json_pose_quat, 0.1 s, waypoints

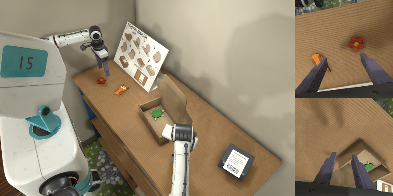R 516 -154 161, 24 32 -92, -58 80 13, 40. L 417 494 126, 1 -1 -100, -11 99 -1, 85. Base. Camera 180 -496 979, 32 58 -75, 87 -49 0
{"right": {"position": [0.516, -0.154, 0.161], "rotation": [0.165, -0.288, 0.935, 0.123], "gripper": 0.040}, "left": {"position": [0.417, 0.494, 0.126], "rotation": [0.004, -0.056, 0.998, -0.004], "gripper": 0.085}, "base": [0.000, 0.000, 0.000]}

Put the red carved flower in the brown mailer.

{"right": {"position": [0.516, -0.154, 0.160], "rotation": [0.165, -0.288, 0.935, 0.122]}, "left": {"position": [0.400, 0.536, 0.058], "rotation": [0.000, -0.048, 0.999, 0.003]}}
